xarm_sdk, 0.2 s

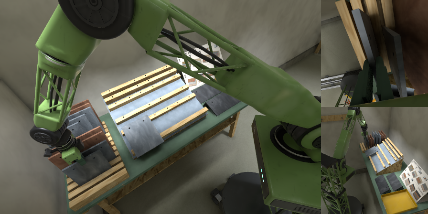R 898 249 128, 0 0 -100, 74 -67 0, 8. Camera 379 458 712, 31 -69 -65, -95 -29 -15
arm.set_servo_cartesian([897.9, 249.3, 128.4, -179.9, 0.1, 48.1])
arm.set_gripper_position(69)

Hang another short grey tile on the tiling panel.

arm.set_servo_cartesian([893.6, 246.6, 163.4, -180.0, 0.0, 48.1])
arm.set_gripper_position(4)
